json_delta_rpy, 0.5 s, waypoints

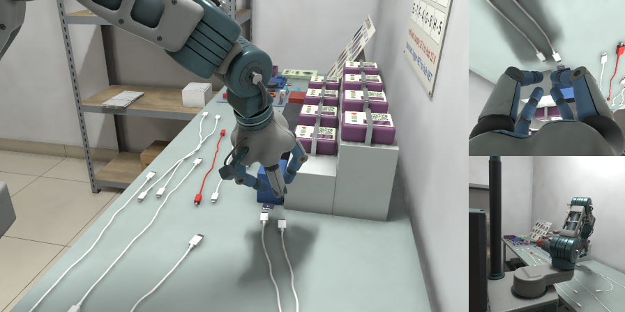R 596 362 906, 13 41 -90, -49 82 31, 26, tips 0 -22 158, 22 0 157, 0 23 157, -22 0 157. Base. Camera 731 -289 1276, -28 86 -44, 95 31 -1

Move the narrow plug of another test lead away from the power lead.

{"arm": {"position": {"x": -48.5, "y": -2.4, "z": 0.2}, "rotation": {"roll": -0.4, "pitch": 0.3, "yaw": -34.9}, "thumb": {"thumb_x": 0.0, "thumb_y": -0.4, "thumb_z": 0.0}, "index": {"index_x": -0.1, "index_y": 0.0, "index_z": 0.0}, "middle": {"middle_x": 0.0, "middle_y": -0.1, "middle_z": 0.0}, "ring": {"ring_x": -0.4, "ring_y": 0.0, "ring_z": 0.0}}}
